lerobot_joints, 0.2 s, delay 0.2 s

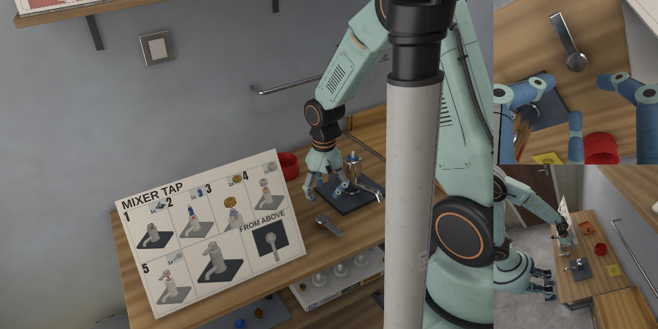R joints -6 16 124 -2 32 -32, 374 37 124, 1 -1 -100, 77 64 0, 53, tips 0 -35 146, 30 18 147, -30 17 147. Torso joints 276. Base. Camera -293 495 777, 78 -28 -56, -41 -91 -11
{"j1.pos": -5.7, "j2.pos": 15.8, "j3.pos": 124.5, "j4.pos": -2.3, "j5.pos": 31.6, "j6.pos": -32.1, "grip.pos": 37, "thumb_x.pos": 0.0, "thumb_y.pos": -34.5, "thumb_z.pos": 146.3, "index_x.pos": 30.2, "index_y.pos": 17.5, "index_z.pos": 146.5, "middle_x.pos": -29.8, "middle_y.pos": 17.1, "middle_z.pos": 146.8, "t1.pos": 275.5, "forward.pos": 0.0, "left.pos": 0.0, "turn_left.pos": 0.0}

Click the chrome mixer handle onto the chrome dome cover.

{"j1.pos": -5.9, "j2.pos": 23.4, "j3.pos": 125.6, "j4.pos": -1.7, "j5.pos": 22.7, "j6.pos": -54.0, "grip.pos": 38, "thumb_x.pos": 0.0, "thumb_y.pos": -34.8, "thumb_z.pos": 146.4, "index_x.pos": 30.7, "index_y.pos": 17.7, "index_z.pos": 146.1, "middle_x.pos": -30.2, "middle_y.pos": 17.3, "middle_z.pos": 146.9, "t1.pos": 275.5, "forward.pos": 0.0, "left.pos": 0.0, "turn_left.pos": 0.0}
